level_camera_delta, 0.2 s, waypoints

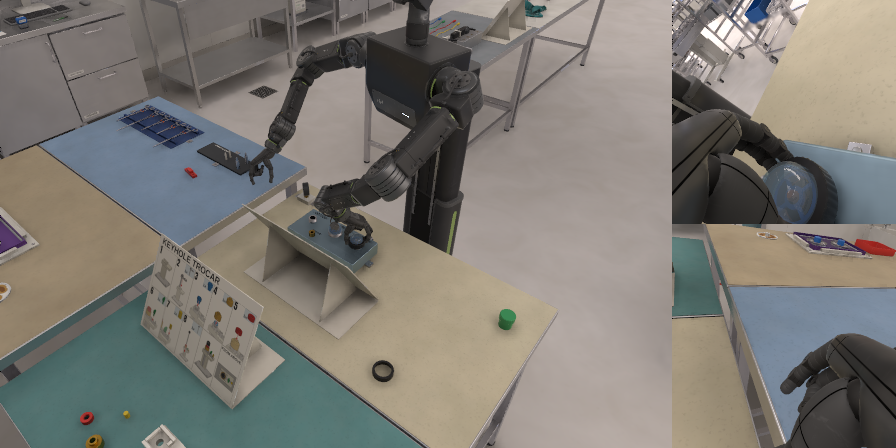R -286 994 1427, 7 88 -46, -99 0 -14, 32, tips 13 8 104, 13 70 105, 5 37 62, -8 34 55, -18 33 50. L 51 1080 1199, -1 100 0, -98 -1 -20, 52, tips 14 -4 105, 20 -68 105, 5 -69 105, -8 -36 47, -18 -36 43. Base. Camera 1154, -1 64 76, 100 2 0

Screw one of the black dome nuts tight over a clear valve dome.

R500500500t500500500i500501500m500500500r500500500l500500499 L500501500500502500485t499478499i499511499m500509498r500500500l500500500 B500500500
